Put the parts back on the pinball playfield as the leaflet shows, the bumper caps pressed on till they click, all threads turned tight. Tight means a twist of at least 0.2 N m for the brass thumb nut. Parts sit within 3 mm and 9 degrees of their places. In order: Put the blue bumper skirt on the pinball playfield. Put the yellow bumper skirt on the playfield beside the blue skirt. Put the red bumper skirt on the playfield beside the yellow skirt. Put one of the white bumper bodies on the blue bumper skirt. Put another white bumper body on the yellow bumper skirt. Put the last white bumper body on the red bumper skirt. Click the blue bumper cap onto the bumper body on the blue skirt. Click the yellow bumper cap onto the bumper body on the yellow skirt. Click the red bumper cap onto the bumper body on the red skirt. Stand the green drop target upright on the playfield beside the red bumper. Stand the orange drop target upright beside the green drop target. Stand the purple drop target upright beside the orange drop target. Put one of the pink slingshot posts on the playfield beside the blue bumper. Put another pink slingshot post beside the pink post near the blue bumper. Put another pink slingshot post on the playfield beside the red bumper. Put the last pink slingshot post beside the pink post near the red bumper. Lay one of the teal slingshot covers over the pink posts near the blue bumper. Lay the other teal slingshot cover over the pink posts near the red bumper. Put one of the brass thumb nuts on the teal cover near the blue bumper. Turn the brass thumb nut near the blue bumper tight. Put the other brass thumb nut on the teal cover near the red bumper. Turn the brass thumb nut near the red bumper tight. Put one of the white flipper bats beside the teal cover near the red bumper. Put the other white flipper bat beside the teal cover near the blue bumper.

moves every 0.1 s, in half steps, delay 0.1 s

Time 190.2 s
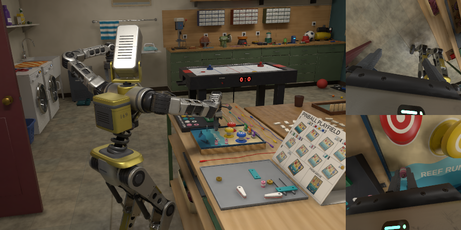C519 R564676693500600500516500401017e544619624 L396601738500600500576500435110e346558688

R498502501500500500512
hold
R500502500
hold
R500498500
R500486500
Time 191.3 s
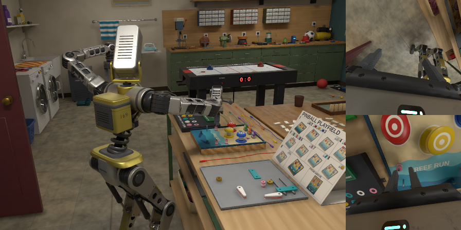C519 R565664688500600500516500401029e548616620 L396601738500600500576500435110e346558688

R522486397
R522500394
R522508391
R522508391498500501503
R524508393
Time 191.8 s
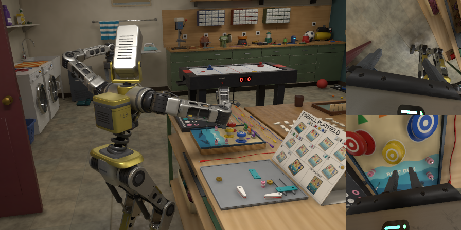C519 R571662660501600500516500401029e557617593 L397601738500600500576500435110e346558688

R522510394
R522510394
R522508394
R522508394
R524510393
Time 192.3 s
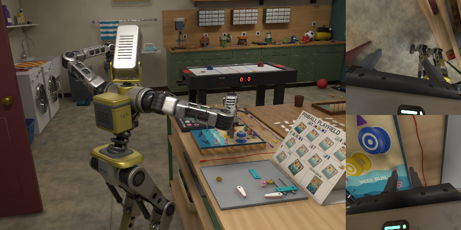C519 R577664631500600500516500401032e556613565 L397601738500600500576500435110e346558688

R524508393
R522508394
R522508394
R522508394500500500503
R524508393
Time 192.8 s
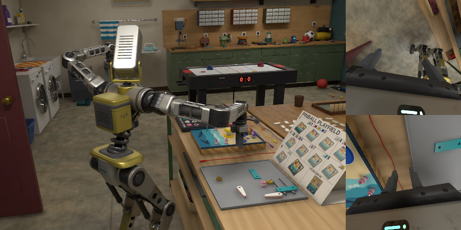C519 R583666602500600500516500401032e547602543 L396601738500600500576500435110e346558688

R524508393
R524508393
R522510394
R522510394
R522508394
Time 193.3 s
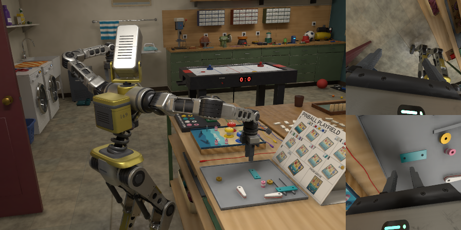C519 R590669573500600500516500401035e537589531 L396601738500600500576500435110e346558688

R524508393
R523508395
R521512402e491500492
R518516416e499510496
R511520446
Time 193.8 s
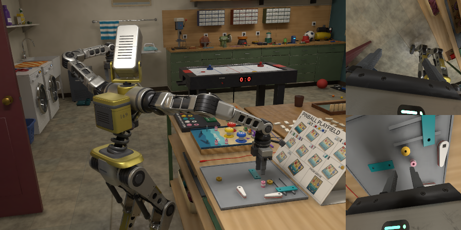C519 R596671545500600500516500401035e533585528 L396601738500600500576500435110e346558688

R506522474
R502514490
hold
hold
hold
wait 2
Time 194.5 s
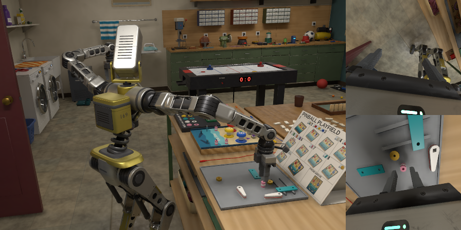C519 R597675539500600500516500401035e533587528 L397601738500600500576500435110e346558688

hold
R500510500
R501520502
R501532502
R500536500
R498528501
R500514500
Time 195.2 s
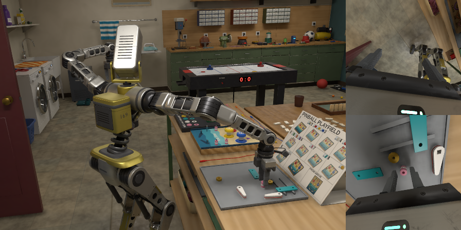C519 R597681539500600500516500401035e536589529 L397601738500600500576500435110e346558688

R500506500
hold
hold
R500500500500500500475
hold
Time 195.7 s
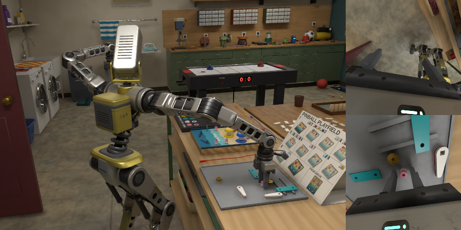C519 R597683540500600500516500401035e536590530 L397601738500600500576500435110e346558688

hold
hold
hold
R500500500500500500493
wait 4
R500488500
R498474507
R491462529
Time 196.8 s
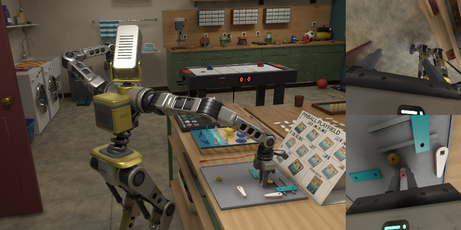C519 R597682540500600500516500401017e536590530 L397601738500600500576500435110e346558688

R482460555
R474470580
R470482594
R468488601
R468488604
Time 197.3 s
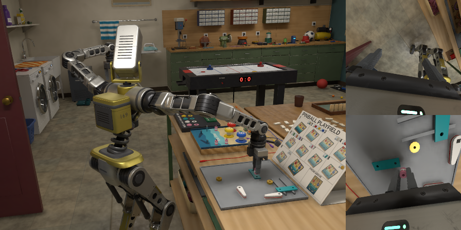C519 R592674556500600500516500401017e534585528 L396601738500600500576500435110e346558688

R468488604e518524511
R468490601
R470490603
R468490601
R468488601
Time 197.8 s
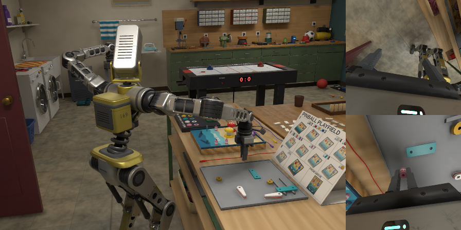C519 R583671584500600500516500401017e539591532 L396601738500600500576500435110e346558688

R467488602
R467488602
R468488601
R468490601
R470488603
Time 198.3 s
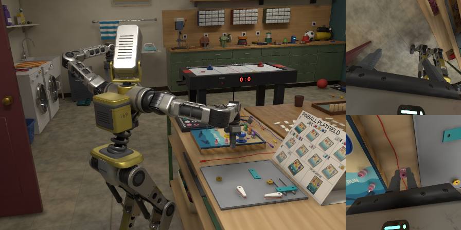C519 R574667612500600500516500401017e548604545 L396601738500600500576500435110e346558688

R470488603
R468488601
R467490602
R467490602e515520598
R468488601
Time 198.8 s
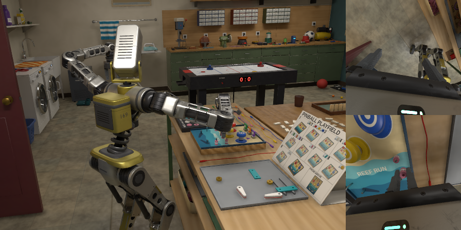C519 R565664640500600500516500401017e556616569 L397601738500600500576500435110e346558688

R468488601
R468488601
R470490603
R467488602
R468490601
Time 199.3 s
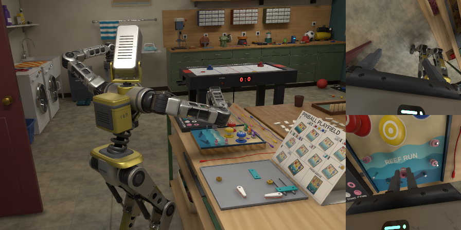C519 R557661667500600499516500401017e555619597 L397601738500600500576500435110e346558688

R472494593
R474500580
R483508554
R491516526
R499514508
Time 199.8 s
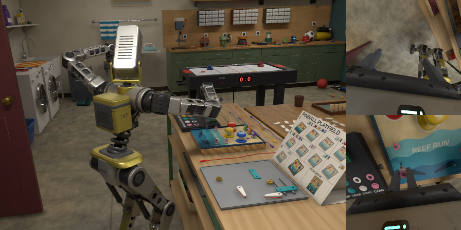C519 R549660690500600499516499401017e548617619 L396601738500600500576500435110e346558688

hold
hold
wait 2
R500508500
R500516500
R500520500
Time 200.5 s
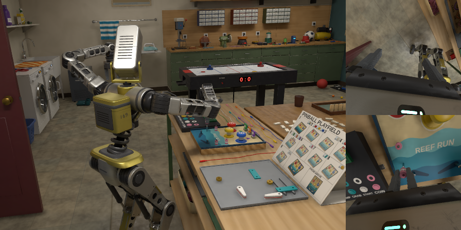C519 R549663691500600500516500401017e547618620 L396601738500600500576500435110e346558688

R500520500
R500522500
R500524500
R499516498
hold
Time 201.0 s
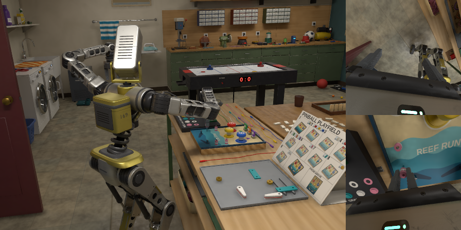C519 R549669691500600500516500401017e547620619 L396601738500600500576500435110e346558688

R500500500
hold
hold
R500506500
R500514500
R500524500
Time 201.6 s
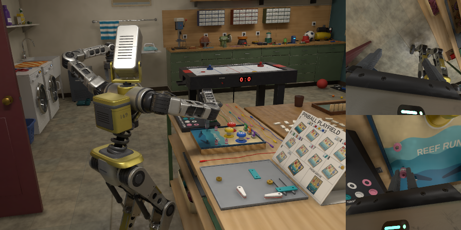C519 R549670691500600500516500401017e546621619 L396601738500600500576500435110e346558688

R501528502
R500524500
R498516501
hold
hold
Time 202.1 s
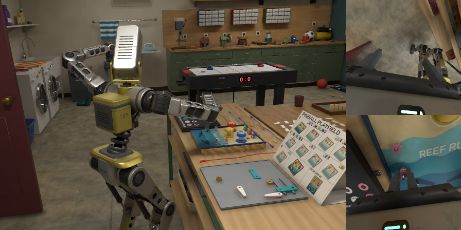C519 R549676691500600500516500401017e546623619 L396601738500600500576500435110e346558688

hold
R500502500501500502512
hold
R500502500500500500500
R500500500
R500492500
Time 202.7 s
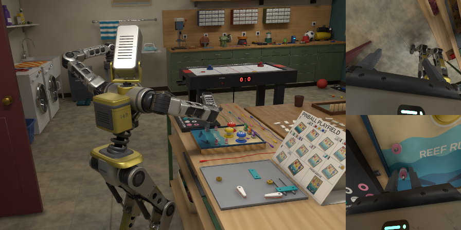C519 R549676691500600500516500401029e546623619 L397601738500600500576500435110e346558688

R500480500
R502460493500498500500
R505436485500492500500
R514430461500484500500
R525448431500474500500
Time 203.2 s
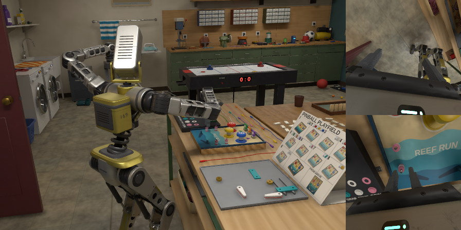C519 R550665689500600501520501402029e548620618 L396601738500600500576500435110e346558688

R535474406498468501503
R537492399498464501500
R536504398500464500503
R536512398500464500500
R538512396498464501500
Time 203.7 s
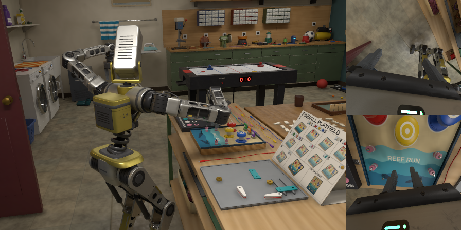C519 R559661663500600501549500413035e556617595 L396601738500600500576500435110e346558688

R538512396498466501500
R536512398500466500505
R537512399500464500500
R539510398500464500500
R538510396500464500500
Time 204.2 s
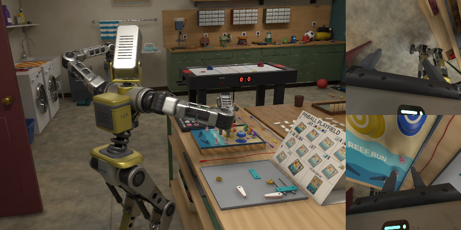C519 R570664635500600500575500434040e556613567 L396601738500600500576500435110e346558688

R536512398500464500505
R537512399500466500500
R539512398499466498500
R538512396497464500500
R536510398498464501500
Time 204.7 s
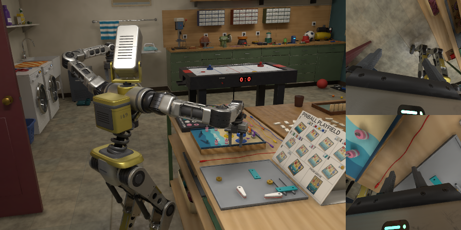C519 R580667607500600500592500461045e548604545 L397601738500600500576500435110e346558688

R537510399500464500500
R538512396500464500500
R538512396500464500500
R536512403500466500500
R532516412500468500500
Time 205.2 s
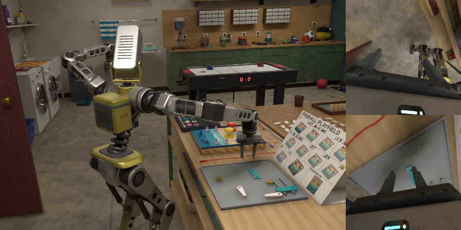C519 R590670579500600500600500494045e540593534 L396601738500600500576500435110e346558688

R525520431500474500500
R514524461499482498500
R505520485499490498500
hold
hold
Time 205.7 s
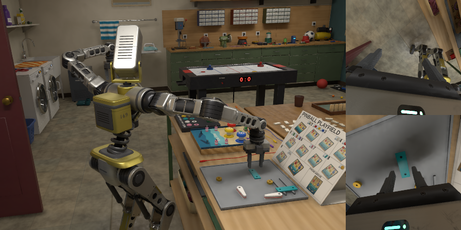C519 R594675567500600500599500511045e538591532 L397601738500600500576500435110e346558688

hold
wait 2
R500510500
R500524500
R500538500
R500542500
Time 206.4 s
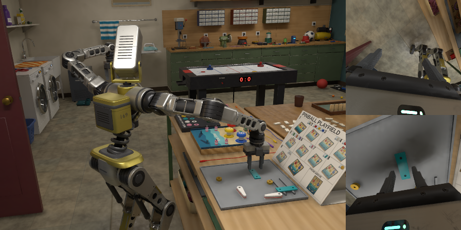C519 R594679567500600500599500511045e539592532 L396601738500600500576500435110e346558688

R500534500
R500520500
hold
hold
R500500500500500500477
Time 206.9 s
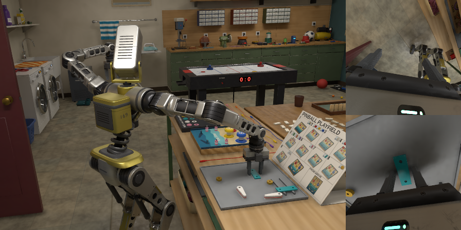C519 R594685567500600500599500511045e541595534 L396601738500600500576500435110e346558688

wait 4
R500500500500500500492
hold
hold
R500490500500502500500
R498480504500506500500
R494470518500516500500
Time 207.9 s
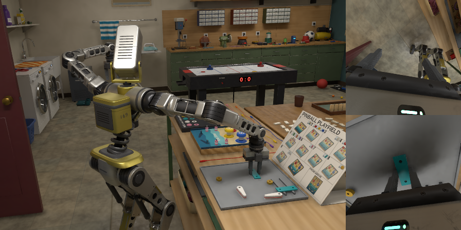C519 R594684567500600500599500511029e540594534 L397601738500600500576500435110e346558688

R487468535500526500500
R481472548500532500500
R477478559501534502500
R474482565501536502500
R474484565500536500500
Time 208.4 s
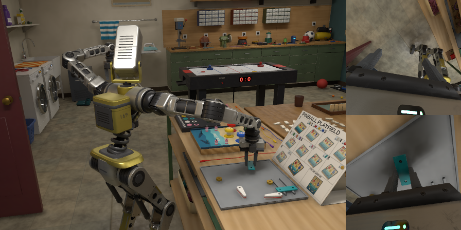C519 R590677577500600500599500487029e540593534 L396601738500600500576500435110e346558688

R474484565500536500500
R474484565500538500500
R474484565500538500500
R475482563500536500500
R475482563500536500500
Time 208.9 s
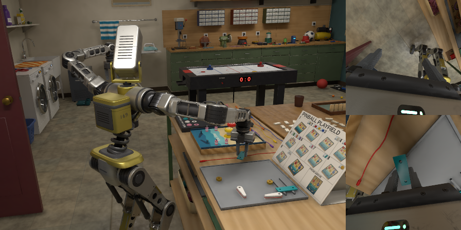C519 R583672595500600500589500454029e544598537 L397601738500600500576500435110e346558688

R475484563500536500500
R474484565501538502500
R474484565501538502500e523522539
R474482565500536500500e522518541
R475482563500536500500
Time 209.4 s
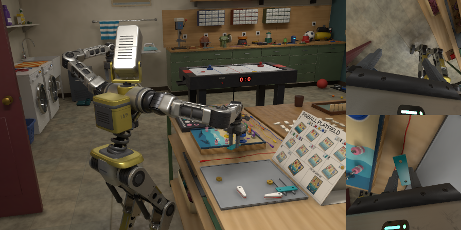C519 R576668612500600500568500427029e549605546 L397601738500600500576500435110e346558688

R475484563500536500500
R475484563500536500500
R474484565500538500500
R475486563500538500500
R477492559500534500500
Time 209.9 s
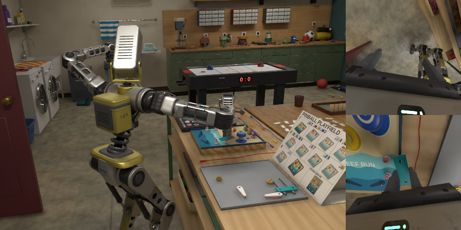C519 R569663629500600500539500408029e554610559 L397601738500600500576500435110e346558688

R479500550500528500500
R488508532500520500500
R495512515501514502500
R498510504
hold
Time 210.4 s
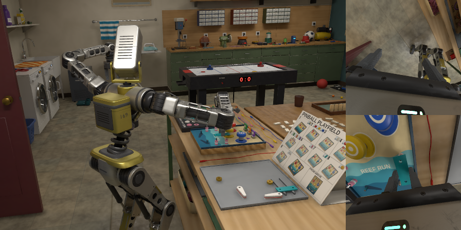C519 R565663640500600500517500401029e556614569 L396601738500600500576500435110e346558688

hold
hold
hold
R500508500
R500516500
R500518500
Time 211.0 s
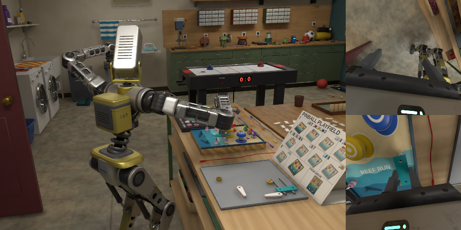C519 R565665640499600500516500401029e556614569 L396601738500600500576500435110e346558688

R500518500
R500518500
R500520500
R500516500
R500512500
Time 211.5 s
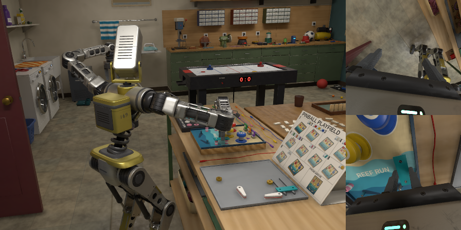C519 R565670640499600500516500401029e556616569 L396601738500600500576500435110e346558688

hold
hold
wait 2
R500502500498500501512
hold
hold
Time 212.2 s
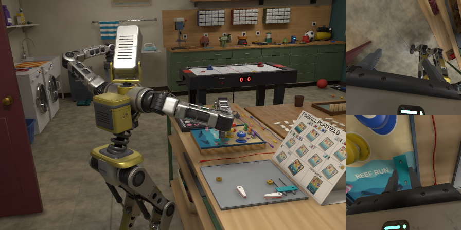C519 R565671640499600500516500401037e556617569 L396601738500600500576500435110e346558688

hold
R500492500
R500482497
R508474482500500497500
R522472458
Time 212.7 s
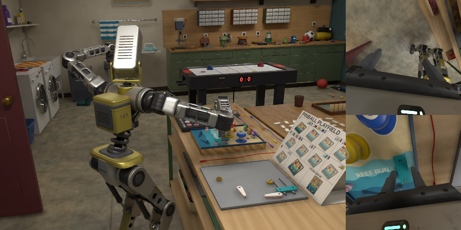C519 R565669640499600500516500401041e556616569 L397601738500600500576500435110e346558688

R533478432500500497500
R542492414502500496500
R547502407502500496500
R548504406502500496500
R548504406499500496503
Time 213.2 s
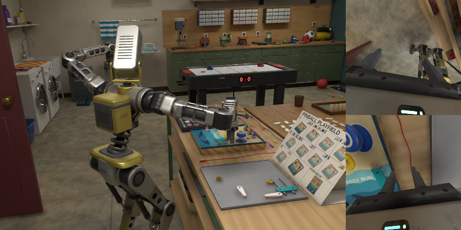C519 R576666619503600501516500401041e552608552 L396601738500600500576500435110e346558688

R547504404499500496500
R545504406500500494500
R545504406
R547504404500500497500
R547506404502500496500
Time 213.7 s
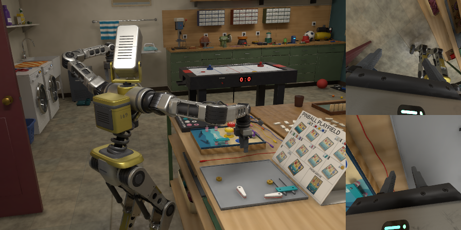C519 R588667593507600501516500401044e543597537 L396601738500600500576500435110e346558688

R547504404500500494500
R547504404500500494500
R548504406500500494503
R547504404e488494489
R545504406499500496500e493502492
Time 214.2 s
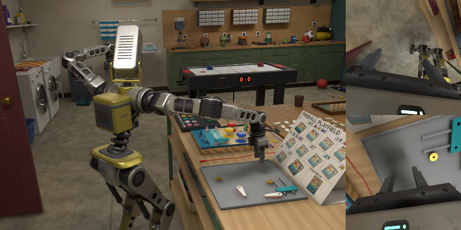C519 R601668567511599502516500401047e537590531 L396601738500600500576500435110e346558688

R547504407500500494500
R548504406500500494500
R547504404
R544506410499498496500
R539512419500498494500
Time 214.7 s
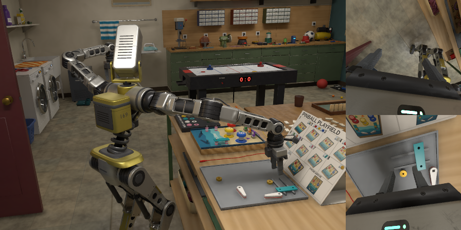C519 R614669541514599503516500401047e538592531 L396601738500600500576500435110e346558688

R530516440
R518520466
R508516485499500498500
R503508495
hold
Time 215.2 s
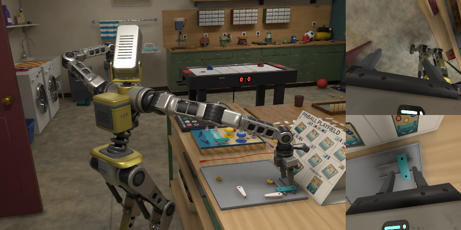C519 R620673530517599503517500401047e542597535 L397601738500600500576500435110e346558688

hold
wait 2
R498510501
R498522501500502500500
R498536501
R500542500
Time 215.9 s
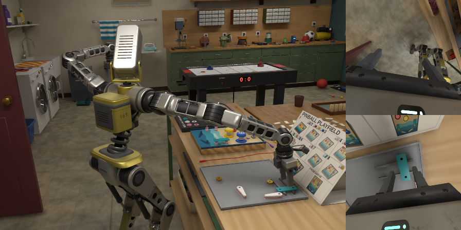C519 R619675530517598503517500401047e542598536 L396601738500600500576500435110e346558688

R500534500
R500520500
hold
R500502500
R500500500502500499475
